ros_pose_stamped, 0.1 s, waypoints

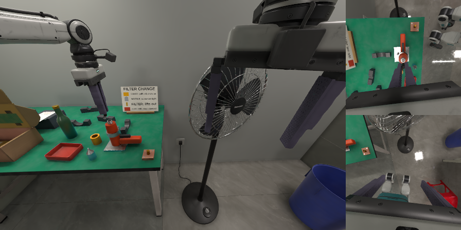R 370 -50 279, 0 0 -100, 0 -100 0, 128. L 462 429 200, 0 0 -100, -88 -47 0, 11. Base. Camera 156 28 421, 82 27 -51, 32 -95 0
right_pose: {position: {x: 0.3696, y: -0.0498, z: 0.2791}, orientation: {x: -1.000, y: 0.000, z: 0.000, w: 0.000}}
right_gripper: {position: 0.1280}
left_pose: {position: {x: 0.4616, y: 0.4292, z: 0.1996}, orientation: {x: 0.856, y: -0.516, z: 0.003, w: 0.001}}
left_gripper: {position: 0.0110}
base: {forward: 0.0000, left: 0.0000, turn_left: 0.000}

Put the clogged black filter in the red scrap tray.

right_pose: {position: {x: 0.3695, y: -0.0494, z: 0.2782}, orientation: {x: -1.000, y: 0.000, z: 0.000, w: 0.000}}
left_pose: {position: {x: 0.4073, y: 0.5132, z: 0.1771}, orientation: {x: 0.801, y: -0.598, z: 0.000, w: -0.001}}
left_gripper: {position: 0.0001}
base: {forward: 0.0001, left: -0.0001, turn_left: -0.001}
